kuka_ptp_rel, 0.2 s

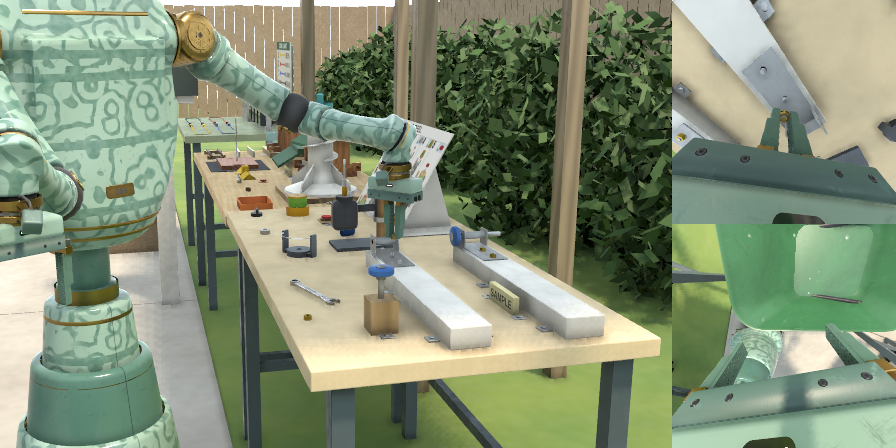R joints 34 -16 35 102 78 158 70, 429 -339 155, 0 0 -100, 0 -100 0, 110. L joints 12 57 -10 84 90 -105 131, 383 523 97, 0 1 -100, -99 -13 0, 12. Torso joints 426. Base. Camera 1473 -839 511, -66 71 -22, 73 68 0

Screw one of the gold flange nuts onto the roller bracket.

L: PTP_REL {A1 -0.02, A2 -0.40, A3 -0.02, A4 -0.95, A5 -0.70, A6 0.77, A7 -1.07}
L: GRIP(7.5)
